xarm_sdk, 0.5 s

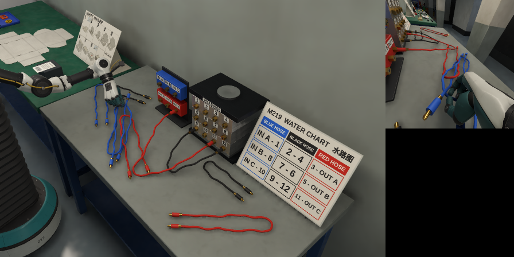R 521 -570 908, 28 -34 -90, -78 -63 0, 0, tips 17 40 107, 19 56 109, 7 44 68, -10 40 60, -21 40 55. Base. Camera -511 -1741 2010, 63 45 -64, 59 -81 1
arm.set_servo_cartesian([520.7, -569.7, 907.9, 179.8, -26.1, -50.8])
arm.set_gripper_position(0)
arm.move_thumb(17.0, 39.9, 107.3)
arm.move_index(18.5, 56.3, 109.2)
arm.move_middle(6.7, 43.6, 67.7)
arm.move_ring(-9.6, 40.1, 60.0)
arm.move_little(-21.1, 39.5, 54.6)
base.move(0.0, 0.0, 0.0)

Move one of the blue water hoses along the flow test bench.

arm.set_servo_cartesian([508.6, -579.7, 982.6, 172.6, -26.1, -47.3])
arm.move_thumb(19.9, 58.4, 94.1)
arm.move_index(22.2, 37.9, 95.7)
arm.move_middle(6.8, 44.6, 63.2)
arm.move_ring(-10.1, 41.5, 56.4)
arm.move_little(-21.4, 41.5, 50.9)
base.move(-0.1, -0.1, 0.0)
